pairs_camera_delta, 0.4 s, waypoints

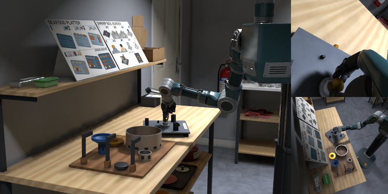R 110 120 2020, -2 98 19, 18 -18 97, 18, tips 16 31 124, 24 64 125, 6 64 125, -10 42 56, -22 42 51. Base. Camera 1390, 0 -98 -19

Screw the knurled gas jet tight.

position x=+0 y=-1 z=-1 rotation rx=+0.0 ry=+25.1 rz=+4.2 grip=-1 thumb thumb_x=+0 thumb_y=+0 thumb_z=+0 index index_x=+0 index_y=+1 index_z=+0 middle middle_x=+0 middle_y=+1 middle_z=+0 ring ring_x=+0 ring_y=+0 ring_z=+1 little little_x=+1 little_y=-1 little_z=+1 | base forward=+0 left=+0 turn_left=+0.0
